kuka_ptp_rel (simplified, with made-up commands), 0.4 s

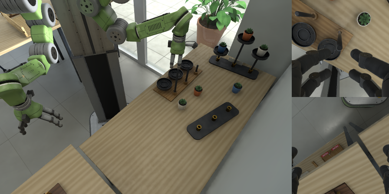R joints 9 -40 75 80 112 157 13, 386 -248 241, 0 0 -100, 0 100 0, 126, tips 18 -74 147, 18 74 147, -18 74 147, -18 -74 147. L joints 64 -63 87 90 118 151 -152, 188 420 265, 1 1 -100, 90 -43 0, 29, tips 18 23 147, 18 -22 147, -18 -22 147, -18 22 147. Torso joints 831. Base. Camera 879 108 930, -60 13 -79, 23 97 -2

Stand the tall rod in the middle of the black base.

R: PTP_REL {A1 0.08, A2 -0.01, A3 -0.02, A4 0.03, A5 0.04, A6 -0.01, A7 -0.06}
L: PTP_REL {A1 -0.05, A2 -0.38, A3 -0.10, A4 0.47, A5 0.05, A6 -0.06, A7 0.10}
